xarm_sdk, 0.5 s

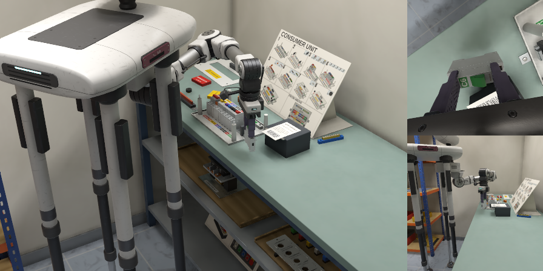R 358 -318 107, 0 0 -100, 77 64 0, 44. Base. Camera -1208 -1036 1077, 75 43 -50, 48 -87 -3
arm.set_servo_cartesian([357.9, -317.9, 106.7, -180.0, 0.0, 129.8])
arm.set_gripper_position(341)
base.move(0.0, 0.0, 0.0)

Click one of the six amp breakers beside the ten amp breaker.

arm.set_servo_cartesian([388.4, -273.3, 167.3, -179.9, 0.2, 171.0])
arm.set_gripper_position(271)
base.move(-0.1, -0.1, 0.0)
